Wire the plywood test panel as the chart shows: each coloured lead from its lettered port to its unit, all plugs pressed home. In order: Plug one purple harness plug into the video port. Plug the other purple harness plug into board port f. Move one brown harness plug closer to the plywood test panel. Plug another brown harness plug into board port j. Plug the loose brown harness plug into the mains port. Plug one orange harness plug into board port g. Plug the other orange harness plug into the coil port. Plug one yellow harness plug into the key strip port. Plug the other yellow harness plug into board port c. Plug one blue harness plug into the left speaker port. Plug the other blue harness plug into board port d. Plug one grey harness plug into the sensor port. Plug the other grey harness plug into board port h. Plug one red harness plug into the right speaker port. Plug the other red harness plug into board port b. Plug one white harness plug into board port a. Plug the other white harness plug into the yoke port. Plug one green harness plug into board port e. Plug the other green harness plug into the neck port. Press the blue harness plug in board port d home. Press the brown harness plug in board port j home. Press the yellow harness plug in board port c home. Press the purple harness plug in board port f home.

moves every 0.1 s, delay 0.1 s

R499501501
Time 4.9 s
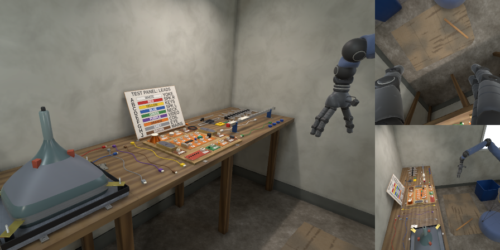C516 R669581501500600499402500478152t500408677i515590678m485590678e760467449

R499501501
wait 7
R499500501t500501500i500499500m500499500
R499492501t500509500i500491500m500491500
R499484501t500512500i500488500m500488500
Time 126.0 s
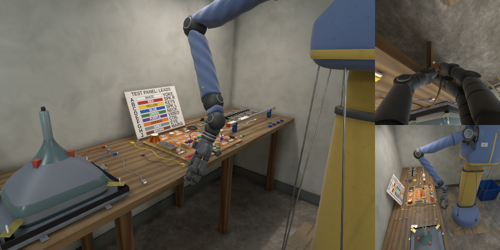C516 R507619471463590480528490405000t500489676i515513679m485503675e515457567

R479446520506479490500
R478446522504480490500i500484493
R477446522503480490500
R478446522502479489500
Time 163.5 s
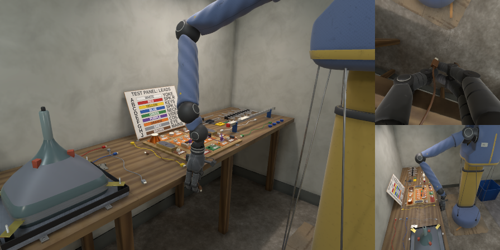C516 R514642483496600508458505409009t500483676i515515678m485515678e507474549

Rt500489500
Rt500493500
hold
Rt500497501
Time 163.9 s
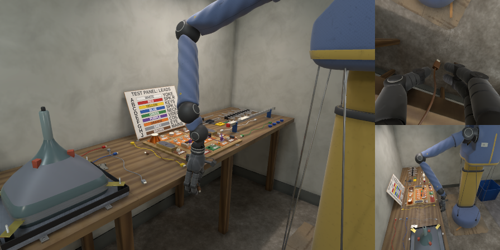C516 R514642483496600508458506410029t500472676i515524678m485525678e507474549

R501500501
hold
hold
Rt500501500
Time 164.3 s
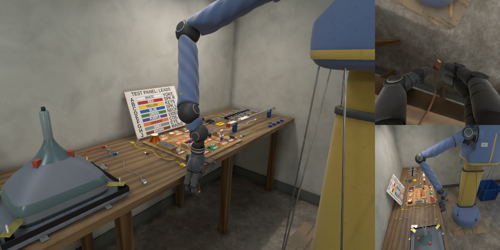C516 R514642483496600508457506410031t500471677i515524678m485525678e507474549

R501499501t500498500i500504501m500503500
R502497501t500497500
R504494502i500503500
R506490504499501499500
R508485505499502498500
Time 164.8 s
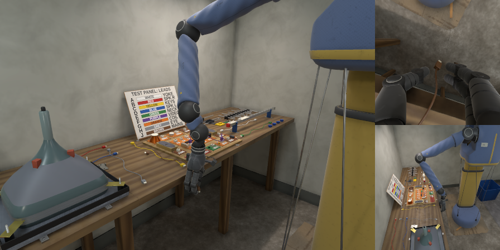C516 R515641483496600508457505410036t500469677i515528678m485528678e507472551

R511480506499502498500t500501500
R513479505499502498500
R512481506499502498500t500502500
R511485505
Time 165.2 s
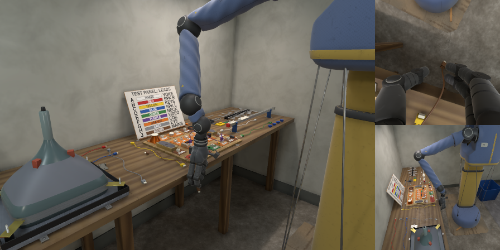C516 R519633486499600507455505411036t500469677i515528678m485528678e509466556

R508489505499501499500
R505493503
R503497501
hold
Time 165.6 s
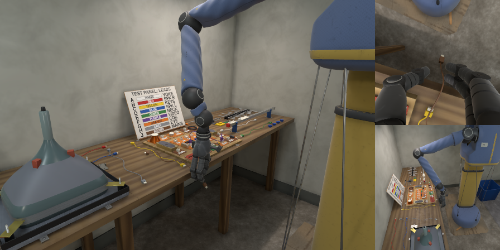C516 R522628487500600505454505411035t500470677i515528678m485528678e510463559

hold
hold
hold
hold
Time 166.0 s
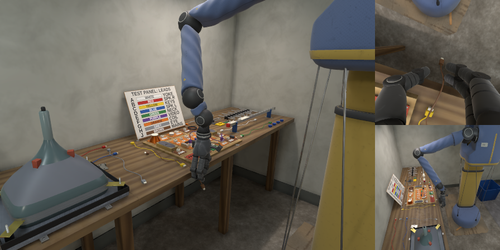C516 R522628487500600505454505412035t500471677i515528678m485528678e510463559

hold
hold
hold
hold
